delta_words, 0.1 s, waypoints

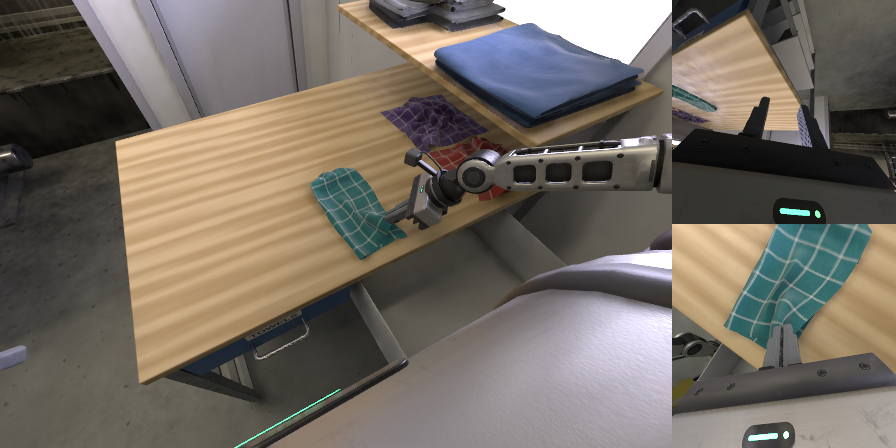R 125 500 379, -55 82 18, 31 0 95, 2. L -425 379 72, 7 82 57, -99 0 13, 40. Base. Head -26 54. Camera 1346, 0 81 58, 100 0 0

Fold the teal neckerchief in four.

R left 2 up 13 away 1 ccw 1 close 2 L right 1 away 1 cw 1 B500500500
